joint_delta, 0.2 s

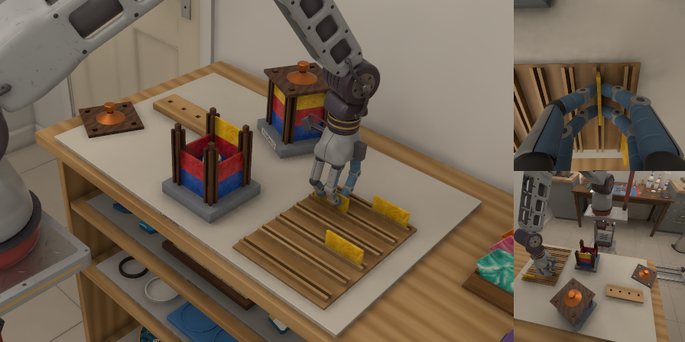R joints 20 53 90 1 37 -21, 789 -213 911, 0 1 -100, 100 0 0, 0, tips 19 -8 146, 18 8 146, -18 8 146, -18 -8 146. Torso joints 534. Camera -44 -733 1624, 62 54 -57, 68 -73 5

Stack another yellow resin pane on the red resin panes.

R500485505500510500500t500510495i500484492m500486494r500516492
